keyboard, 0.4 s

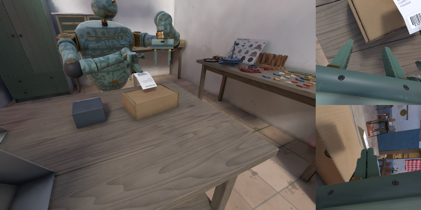R -93 196 714, 50 25 -83, 14 -97 -21, 0. L 22 171 767, -2 97 -26, -100 0 7, 56. Base. Camera 365, -1 48 88, 100 1 0

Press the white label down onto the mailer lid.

R> d17 f27 s37 x1 L> a22 f14 s58 k3 e2
